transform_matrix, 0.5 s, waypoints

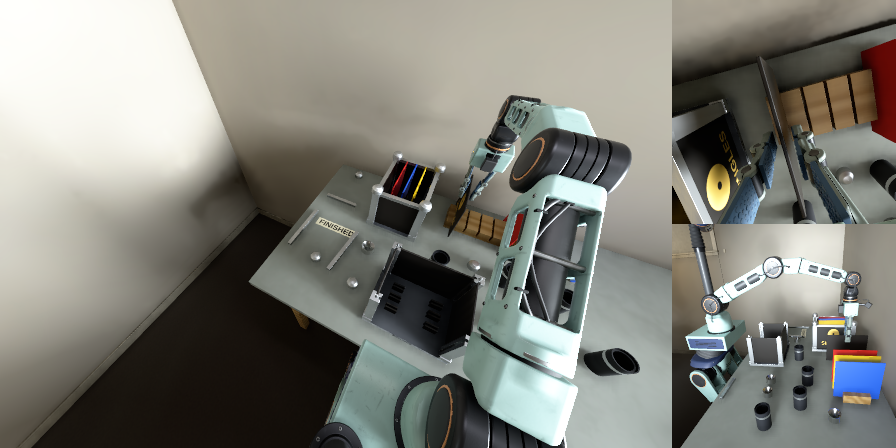R 703 28 149, 1 -2 -100, 1 -100 2, 24. Base. Head 28 52. Camera -14 170 698, 54 29 -79, 47 -88 0
matrix: 1.000 0.009 0.011 0.703 0.009 -1.000 -0.021 0.028 0.010 0.021 -1.000 0.149; gripper: 0.024
base: 0.000 0.000 0.000
head: 0.488 0.908

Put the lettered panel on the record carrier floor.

matrix: 1.000 0.009 0.013 0.703 0.009 -1.000 -0.020 0.028 0.012 0.020 -1.000 0.147; gripper: 0.000
